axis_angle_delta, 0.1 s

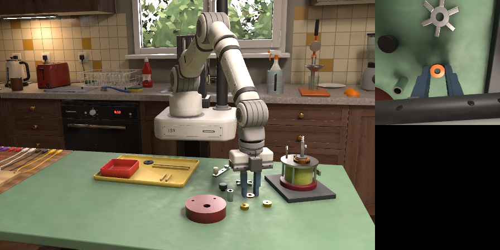R 638 282 14, 0 0 -100, -33 94 0, 24. Base. Camera 1568 271 438, -96 -17 -24, -17 99 -2

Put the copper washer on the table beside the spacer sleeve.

position: -0.1 0.0 -0.2; rotation: -0.22 0.97 0.05 0.1; gripper: 3.5
base: 0.0 0.0 0.0
